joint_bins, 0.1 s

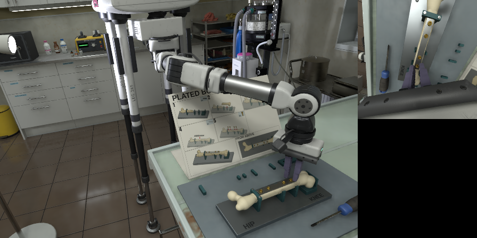R joints 19 97 -104 54 -75 83 100, 908 82 95, 0 0 -100, -92 -39 0, 13. Torso joints 672. Base. Camera 1256 -398 552, -82 35 -45, 43 90 -7

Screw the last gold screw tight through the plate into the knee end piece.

128 133 130 127 130 133 127 122 128 128 128 128
